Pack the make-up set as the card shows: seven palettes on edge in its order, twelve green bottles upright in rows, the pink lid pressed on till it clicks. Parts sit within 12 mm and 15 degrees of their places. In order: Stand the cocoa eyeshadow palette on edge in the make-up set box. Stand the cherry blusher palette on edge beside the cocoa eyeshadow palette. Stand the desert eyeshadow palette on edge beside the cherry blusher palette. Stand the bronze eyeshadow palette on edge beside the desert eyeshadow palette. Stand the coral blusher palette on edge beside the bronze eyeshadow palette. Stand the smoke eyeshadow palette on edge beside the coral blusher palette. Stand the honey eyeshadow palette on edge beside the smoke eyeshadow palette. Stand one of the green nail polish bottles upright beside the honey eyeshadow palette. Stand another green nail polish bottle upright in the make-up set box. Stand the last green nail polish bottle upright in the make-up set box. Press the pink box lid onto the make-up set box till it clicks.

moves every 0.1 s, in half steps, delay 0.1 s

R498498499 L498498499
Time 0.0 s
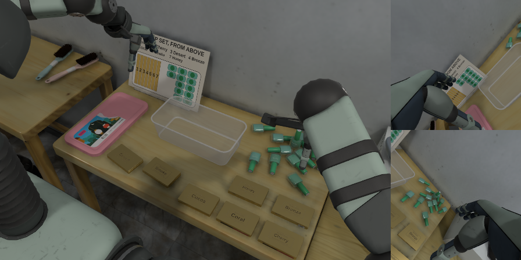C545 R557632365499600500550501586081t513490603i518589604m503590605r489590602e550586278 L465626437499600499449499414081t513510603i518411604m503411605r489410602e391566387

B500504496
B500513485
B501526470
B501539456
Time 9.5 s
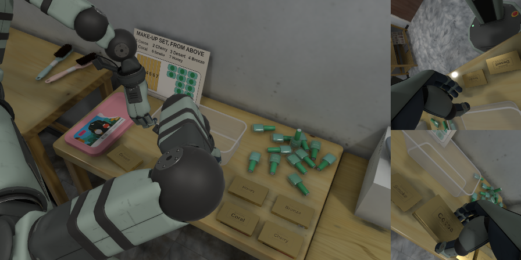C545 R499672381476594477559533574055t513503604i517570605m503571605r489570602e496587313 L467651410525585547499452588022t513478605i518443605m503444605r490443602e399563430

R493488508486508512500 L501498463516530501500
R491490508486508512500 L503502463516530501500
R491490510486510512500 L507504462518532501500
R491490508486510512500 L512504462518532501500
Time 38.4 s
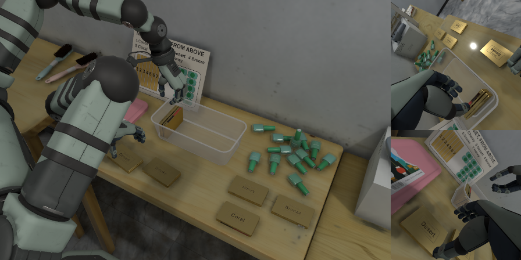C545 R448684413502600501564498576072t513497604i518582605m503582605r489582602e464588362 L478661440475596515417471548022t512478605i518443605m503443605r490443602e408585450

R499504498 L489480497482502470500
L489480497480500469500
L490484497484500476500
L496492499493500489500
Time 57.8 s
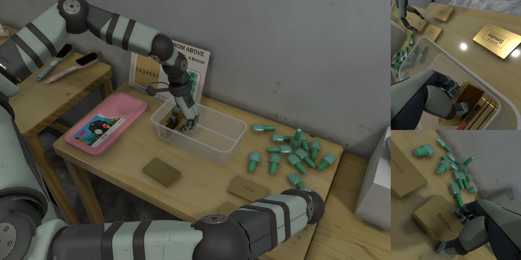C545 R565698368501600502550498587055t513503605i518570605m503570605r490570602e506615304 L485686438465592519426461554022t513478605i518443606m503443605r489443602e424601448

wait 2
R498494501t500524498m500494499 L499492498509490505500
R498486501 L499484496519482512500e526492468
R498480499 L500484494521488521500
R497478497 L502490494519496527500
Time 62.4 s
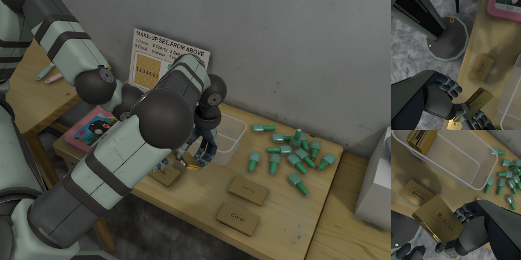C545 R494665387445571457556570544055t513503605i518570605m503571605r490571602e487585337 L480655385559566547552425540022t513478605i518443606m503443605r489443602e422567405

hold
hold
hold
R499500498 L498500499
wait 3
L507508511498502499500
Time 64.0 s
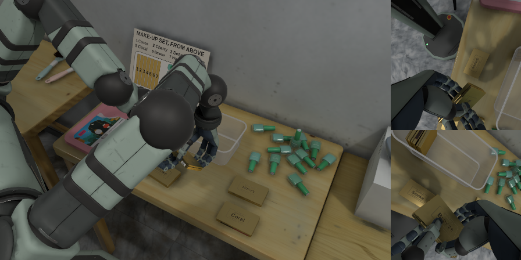C545 R495665387445571457556570544055t513503605i518570605m503571605r490571602e487585337 L485661390560566545552425540022t513478605i518443606m503443605r489443602e426571407

hold
Lt500496500i500505500m500504500r500504500
Lt500495500i500506500m500506500r500506500
Lt500495500i500506500
Lt500495500i500507500m500506500r500506500
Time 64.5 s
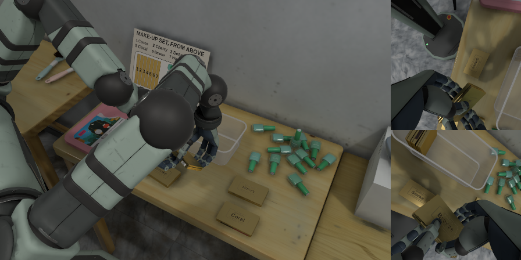C545 R495665387445571457556570544055t513503605i518570605m503571605r490571602e487585337 L485661390560566544552425540014t513475605i518448606m503447606r489447602e426571407

Lt500495500m500505500r500505500
Lt500499500i500502500m500502500
Lt501485495i499508497m500504498r501503499
Lt503474488i499515493m501507496r501505498
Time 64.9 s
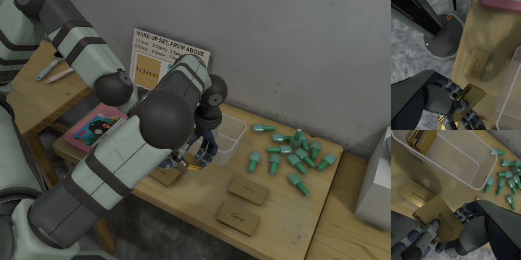C545 R495665387445571457556570544055t513503605i518570605m503571605r490571602e487585337 L485661389560566544552425540010t513473605i518451606m503451606r489451603e426571407

Lt503474488i499515493
Lt503475489i499516493m501508496
Lt502476490
Lt502477490i500515494
Lm500507497
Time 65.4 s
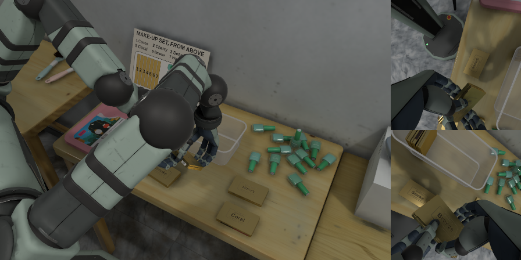C545 R495665387445571457556570544055t513503605i518570605m503571605r490571602e487585337 L485661390560566544553425540007t513471604i516452606m504451605r489452602e426571407

Rt500512500i499494500m501497500r500498500 Lt502479491i500514494r500504499
R498498499t499500500i500499500m500499500r500499500 Lt502480492i497513495
R500496500t500499500i500501500m500501500r500501500 Li497512495m500506497
R501494502 Lt502481493m500506498
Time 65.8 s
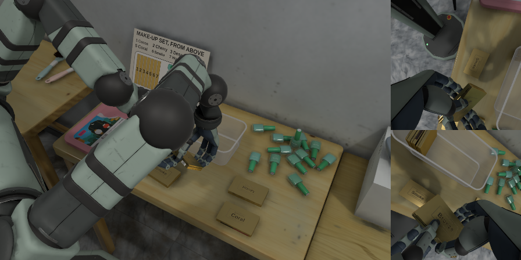C545 R495665387445571457556570544056t513502605i517571605m504571605r490571602e487585337 L485661389560566544553425540007t513471604i519452606m504452605r489452603e426571407

R516488494t499500500i500501500m500501500r500502500 Lt501481493m500505498
R542476477t500499500i500501500m500502500r500502500 Lt501482493r501503499
R560474460502500499500t500496500i500506500m500505500r500505500 L500498508498492501500i499511496
R564482448506498495500t500494500i500509500m500509500r500510500 L503496524494478500500t500483494
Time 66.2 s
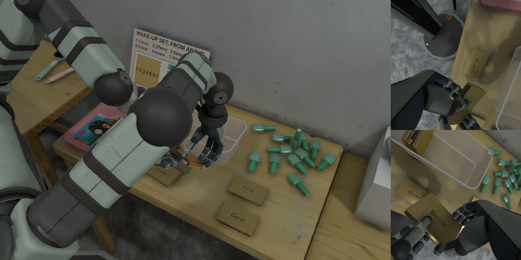C545 R499662385445571457556570544059t513501604i518572605m503572605r489573602e486584337 L485661390560566544552425540007t514472605i518452606m503452605r489453602e426571407

R557498448509492490500t500496500i500508500r500508500 L506494535492468500500
R544512459517488484500t500499500 L504492541491464502500
R530520469523486480500t500501500e529506423 L504492541491464502500m500504498r500502499
R522522475523486478500e527512425 L505492539492466500500
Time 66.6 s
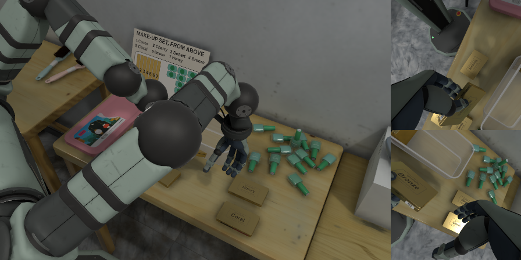C545 R512662375452578460558562552073t513496604i518581605m503581605r489581602e490582325 L486660397550569552543428554007t514472605i518452606m503452605r490453602e426572412

R519522479521488479500 L506494537492466500500
R518518482520488483500 L504496537491464502500
R515516486517488484500 L502498534491464502500
R513516485517490484500 L505496533492466500500
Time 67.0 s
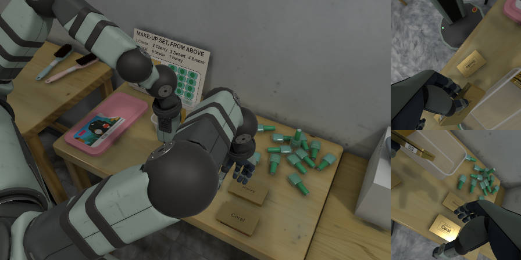C545 R518667371467590471560544567072t513497604i518582605m503581605r489582602e495584310 L487660405534573559527432568007t514472605i518452606m503452605r489453602e426574417

R513516485517490484500 L505498531492466500500e507520525
R513518485517490484500 L503500530492466500500
R513518485517490486500 L504500528492466500500
R513518483515490486500 L504498528492464500500
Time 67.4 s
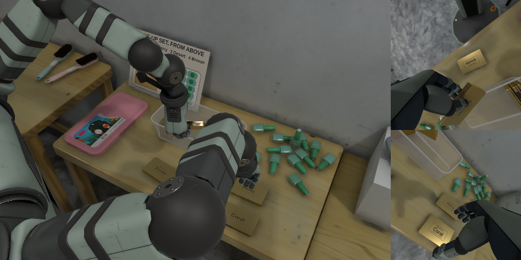C545 R522671368480596481559527576072t513497604i518582605m503581605r489582602e496587299 L488660412518577561508437577007t514472605i518452606m503452605r489453602e427577422

R513518483515490484500 L502500528489464501500
R513520485517490484500 L502502528489466501500
R513524485517490486500 L503500526492466500500
R512528487514492488500 L503500526492466500500
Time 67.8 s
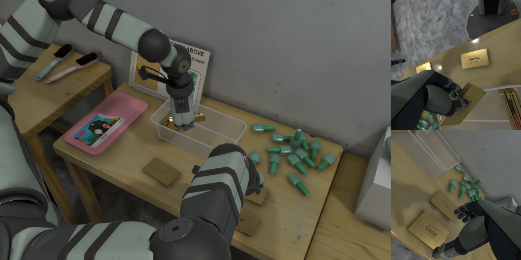C545 R526676365492599492555511583072t513497604i518582605m503581605r489582602e497593288 L489660418501581558487443581007t514472605i518452606m503452605r489453602e428580426

R509532490511494491500 L503502526492466500500
R504538493509494492500 L502502528491464502500t499483494
R502532494 L504502528491464502500
L504502528492466500500
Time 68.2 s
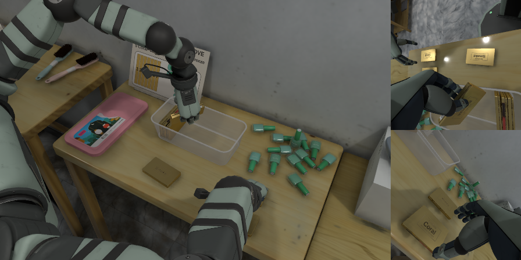C545 R528683363500600501551499586072t513497604i518582605m503581605r489582602e498600282 L490661423486585551466447578007t514472605i518452606m503452605r489453602e428583430

R498502499501500498500 L502502528492466500500
L500500527492466500500
L500500527492466500500
L502502528489464501500
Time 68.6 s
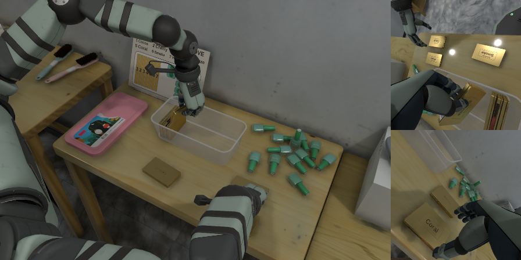C545 R529685362501600502550498586072t513497604i518582605m503581605r489582602e498601281 L490662429473588540447452570007t513472605i518452606m503452605r489453602e428587433

L502502528489464501500
L502502528492466500500
L500502521494474500500
L497500510
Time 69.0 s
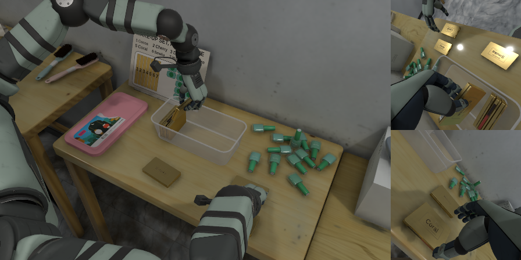C545 R529685362501600502550498586072t513497604i518582605m503581605r489582602e498601281 L491662434464590525430456556007t513472605i518452606m503452605r489453602e428590437

hold
hold
R498512501 L498528499502496499500e507526511
R498528506 L498556499503494497500e506538521
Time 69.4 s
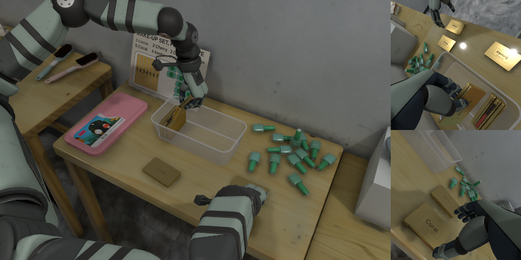C545 R529685362501600502550498586072t513497604i518582605m503581605r489582602e498601281 L491663435462590522427456553007t513472605i518452606m503452605r489453602e427591437

R498536506 L495570503
R496532505502498501500 L493568502501498498500
R496526501 L491562502
R498522499500500500500 L491554503
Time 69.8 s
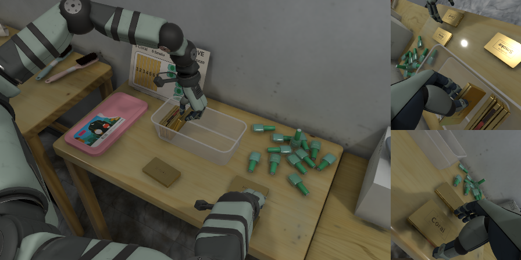C545 R529692363501600502550498587072t513497604i518582605m503581605r489582602e500604284 L491677436463590522425457550007t513472605i518452606m503452605r489453602e428598442

R498520499e508518509 L490540505
R498520501 L490524505
R498512499 L493510504
hold
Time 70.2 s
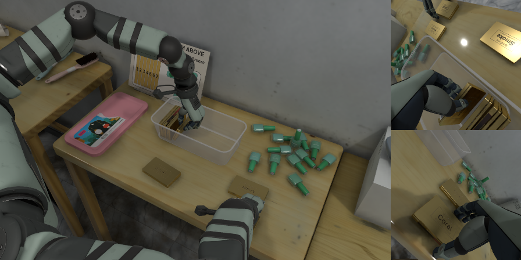C545 R529697363501600502550498587072t513497604i518582605m503581605r489582602e501608285 L489686437463590522425457550007t513472605i518452606m503452605r489453602e428603444

Rt500501500
hold
Rt500502500i500498500m500498500r500499500 Lt499488496i499508497m501503499r500502499
Rt500506500i500495500m500495500r500496500 Lt499496499i500503499m500501500r500501500
Rt500509500i500492500m500491500r500492500 Lt500501500i500499500m500499500r500499500
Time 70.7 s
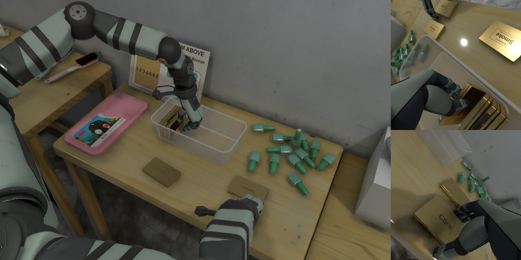C545 R529697363501600502550498587072t513496604i518580605m503581605r489581602e502608285 L489686437463590522425457550007t513472605i518452606m503452605r489453602e428603445

R498500499t500507500i500495500m500495500r500491500
Rt500507501i500495500m500495500r500496500 Li500499500m500499500r500499500
Rt500508501i500496500m500496500r500497500 Lt500500499i500499500m500499500r500499500
Rt500511501i500496500m500497500 Lt500503500i500497500m500497500r500497500
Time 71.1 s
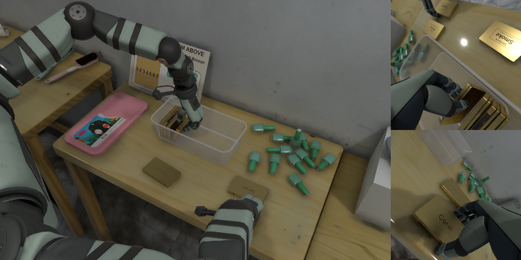C545 R529697363501600502550498587060t513501604i518573605m503574605r489573602e502608285 L489686437463590522425457550011t513474605i518450606m503451606r489451603e428603445

Rt501520499i500492500m500496499 Lt500507499i500491499m500493499r500492500
Rt502527497i500488499m500495499r500497500 Lt500506500i500493499r500492500
Rr500496500 Lt500502500
Rt501526497i500487499m500493499 Li500499500m500498500
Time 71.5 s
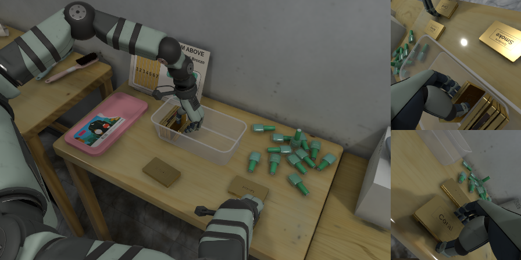C545 R529697363500600502550498587055t513504604i518571605m503572605r489572602e502608285 L489686437463590522425457550023t513479604i518443605m503444605r489444603e428603445

Rm500492499
Rt501524497m500493499
Rt501523498i499488499
Rt501522498i499489499m500494499
R498500499t501521498 L496498499
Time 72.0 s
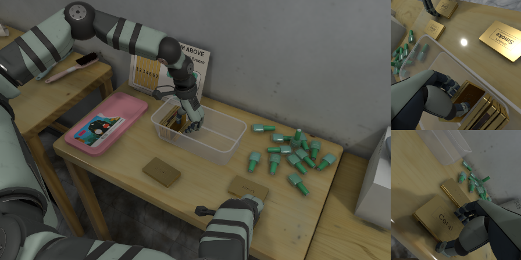C545 R529697363500600502550498587055t513504604i517571605m503571605r489571603e502608285 L489686437463590522425457550023t513479605i518443605m503443605r489443603e428603445

R498494499i500490499m501495499 L495490496505494504500
R498486499m501495500 L495482494512490510500
R498480499t500520499 L497484495515492519500
R498480499 L499490496517496528500
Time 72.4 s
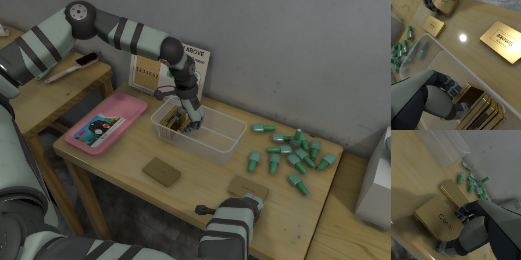C545 R529696363501600502550498587055t513504604i517571605m504572605r489571603e501607284 L488684436457587525425450544023t513479605i518443605m503443605r489443603e430601442

R498480501 L499494498515500525500
R498476501 L496494501513500521500
R496468501t499523498i500488500m500494499 L485494508507500512500
R496462501t499525497i500487499m500493499 L481494509
